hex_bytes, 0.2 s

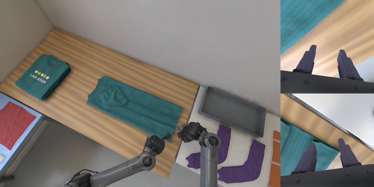R 258 849 55, 0 100 0, 31 0 -95, 50. L 73 850 -5, 0 100 0, 31 0 -95, 50. Base. Head 2 69. Camera 936, 0 93 36, 100 0 0

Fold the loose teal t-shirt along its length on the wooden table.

80080080080080080078C8008008008008008007877BD5A6991800800
